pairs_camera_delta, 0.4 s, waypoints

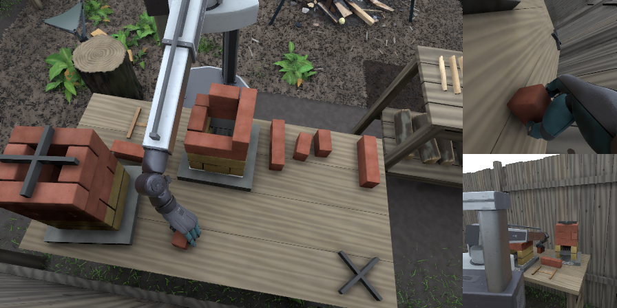R -157 263 922, -16 76 63, 96 28 -9, 48, tips 15 15 122, 21 79 123, 4 78 123, -13 77 120, -28 97 101. Base. Camera 990, 4 -44 -90

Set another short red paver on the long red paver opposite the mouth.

position x=+0 y=+0 z=+0 rotation rx=+0.0 ry=+0.0 rz=+0.1 grip=-18 thumb thumb_x=+1 thumb_y=+26 thumb_z=-6 index index_x=+0 index_y=-15 index_z=-1 middle middle_x=+0 middle_y=-11 middle_z=-2 ring ring_x=+0 ring_y=-4 ring_z=-1 little little_x=+0 little_y=+1 little_z=-1 | base forward=+0 left=+0 turn_left=+0.0
